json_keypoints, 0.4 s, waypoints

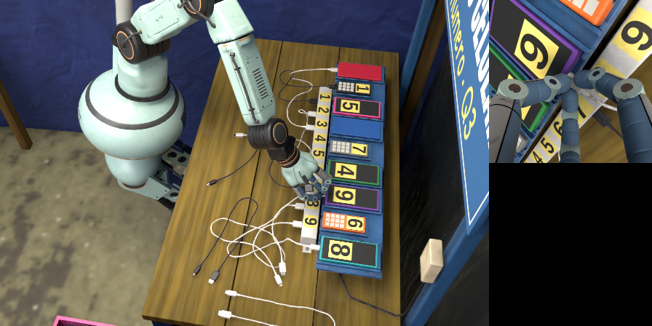R 385 -455 87, 55 -16 -82, -77 29 -57, 6, tips 0 -8 144, 11 6 146, -11 6 145. Base. Camera 81 -1226 1232, 8 61 -78, 99 -15 -1
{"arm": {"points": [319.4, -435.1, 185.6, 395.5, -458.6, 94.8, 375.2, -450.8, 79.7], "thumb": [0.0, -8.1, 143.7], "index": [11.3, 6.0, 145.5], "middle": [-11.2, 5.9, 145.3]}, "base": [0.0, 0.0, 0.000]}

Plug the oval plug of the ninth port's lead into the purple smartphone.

{"arm": {"points": [320.3, -434.7, 185.0, 394.1, -457.3, 92.5, 378.8, -451.4, 81.1], "thumb": [0.0, -10.7, 144.2], "index": [7.3, 4.3, 143.4], "middle": [-7.7, 4.3, 143.3]}, "base": [0.3, 0.3, 0.000]}
